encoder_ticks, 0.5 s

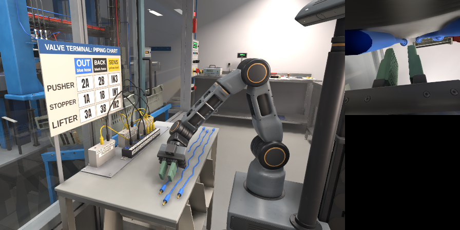R joints -19 11 128 79 56 49, 380 270 33, -2 85 -52, -100 -3 0, 19. Torso joints 297. Base. Camera 139 861 408, 34 -90 -26, -93 -36 1
1837,2173,3506,2952,2688,2605,19,297,0,0,2048

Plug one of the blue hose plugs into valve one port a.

1786,2196,3500,3000,2652,2590,19,298,0,0,2048
